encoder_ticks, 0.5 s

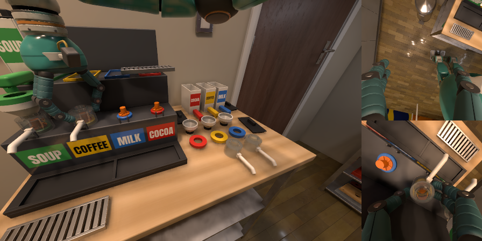R joints 87 29 -62 74 78 -94 -50, 528 -27 154, 0 2 -100, -35 94 2, 41, tips 0 -29 145, 12 28 146, -12 29 146. L joints 61 116 -21 131 -53 95 -44, 265 339 361, 0 0 -100, 0 -100 0, 126, tips 0 75 145, 12 -74 147, -12 -74 147. Torso joints 470. Base. Head -38 31. Camera 178 -55 284, 67 -52 -52, -61 -79 0
3043,2379,1342,2894,2940,977,1481,41,0,-29,145,12,28,146,-12,29,146,2741,3370,1806,3543,1442,3132,1542,126,0,75,145,12,-74,147,-12,-74,147,470,0,0,2048,1617,2405

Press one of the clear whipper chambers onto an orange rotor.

3045,2378,1342,2892,2942,972,1480,54,0,-37,145,12,36,147,-12,36,147,2740,3368,1805,3543,1440,3132,1542,126,0,75,145,12,-74,147,-12,-74,147,471,0,0,2048,1617,2404
